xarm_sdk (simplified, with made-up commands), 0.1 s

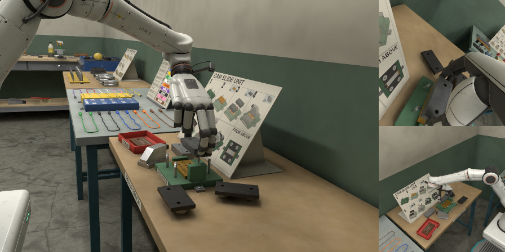R 624 171 103, -1 0 -100, 6 -100 0, 101, tips 21 6 177, 33 128 178, 9 129 178, -15 61 79, -31 59 72. Base. Camera 316 -655 389, 32 91 -26, 95 -32 4
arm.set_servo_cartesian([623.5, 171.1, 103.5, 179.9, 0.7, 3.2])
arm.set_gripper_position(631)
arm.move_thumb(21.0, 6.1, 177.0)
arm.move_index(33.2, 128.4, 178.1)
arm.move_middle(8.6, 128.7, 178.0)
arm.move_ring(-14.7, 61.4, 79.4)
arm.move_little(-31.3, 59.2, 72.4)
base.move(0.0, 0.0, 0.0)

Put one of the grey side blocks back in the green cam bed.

arm.set_servo_cartesian([641.6, 170.6, 105.0, 180.1, 0.3, 3.2])
arm.set_gripper_position(539)
arm.move_thumb(24.3, 55.4, 170.6)
arm.move_index(31.7, 101.2, 177.1)
arm.move_middle(8.1, 103.8, 174.1)
arm.move_ring(-14.7, 61.2, 79.4)
arm.move_little(-30.5, 59.1, 72.4)
base.move(0.0, -0.1, 0.0)
